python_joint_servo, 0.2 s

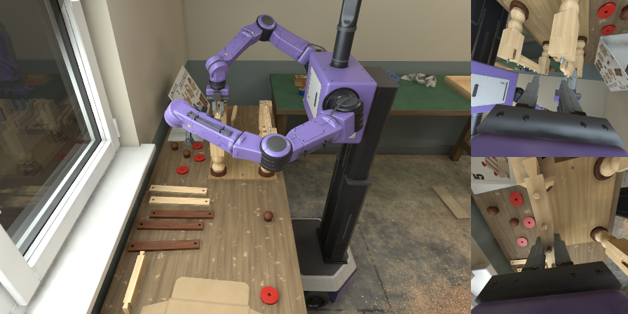R joints 121 23 58 92 94 85 121, 517 -80 248, 1 0 -100, -100 -1 -1, 21. L joints 77 37 113 70 -5 -121 -41, 524 113 316, -45 -72 -53, 85 -52 0, 40. Torso joints 822. Base. Camera 411 1128 897, 2 -80 -60, -100 -2 0
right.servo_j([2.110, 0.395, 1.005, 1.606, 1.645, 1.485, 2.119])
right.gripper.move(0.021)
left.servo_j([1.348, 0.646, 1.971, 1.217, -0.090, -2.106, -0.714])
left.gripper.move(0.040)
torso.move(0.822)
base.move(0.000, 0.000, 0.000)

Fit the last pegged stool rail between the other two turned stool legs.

right.servo_j([2.074, 0.393, 0.995, 1.613, 1.629, 1.444, 2.148])
right.gripper.move(0.008)
left.servo_j([1.349, 0.646, 1.971, 1.216, -0.089, -2.107, -0.712])
